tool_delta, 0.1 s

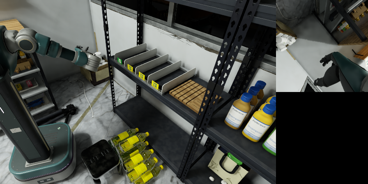R -471 681 1413, 17 -9 98, -95 24 18, 58, tips 15 11 127, 23 87 129, 6 80 128, -11 41 90, -20 36 74. Base. Camera 1360, 1 64 77, 100 -1 0

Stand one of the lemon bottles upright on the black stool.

R500500500500500500538t500478496i498519496m498521499r498564532l492563531 B500500500
